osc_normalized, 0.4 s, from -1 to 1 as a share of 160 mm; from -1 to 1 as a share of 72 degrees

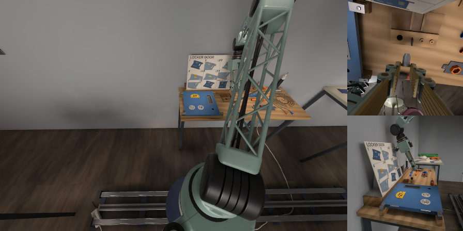R 511 -668 150, -42 9 -90, -38 -92 9, 24. Base. Camera 48 174 774, 56 -30 -77, -47 -88 0

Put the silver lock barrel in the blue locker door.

[-0.069, 0.279, 0.004, 0.027, 0.047, 0.354, 0.74, 0.000, 0.000, 0.000]
